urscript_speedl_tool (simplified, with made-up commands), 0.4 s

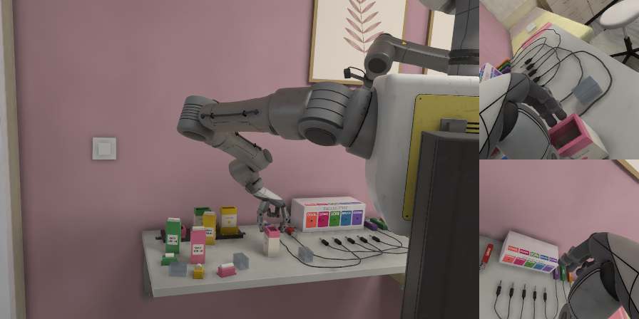R 391 108 1336, 0 100 0, 13 0 99, 104, tips 9 -10 133, 25 112 135, 7 113 135, -11 113 131. L 132 470 1379, 0 100 -1, -97 0 -23, 49, tips 13 -18 134, 26 -83 136, 7 -83 136, -11 -43 71. Camera 563, 1 17 99, 100 -5 0

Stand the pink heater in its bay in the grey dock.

right: speedl(in_tool([0.000, 0.000, 0.000, 0.00, 0.00, 0.00]), a=5)
right: rq_move(0)
right: set_thumb([0.000, 0.000, 0.000])
right: set_index([0.000, 0.000, 0.000])
right: set_middle([0.000, 0.000, 0.000])
right: set_ring([0.000, 0.000, 0.000])
left: speedl(in_tool([0.000, 0.001, 0.025, 0.00, -0.01, -0.02]), a=5)
left: rq_move(172)
left: set_thumb([0.002, -0.012, 0.000])
left: set_index([0.000, 0.025, -0.002])
left: set_middle([0.000, 0.021, -0.002])
left: set_ring([0.000, 0.000, 0.000])
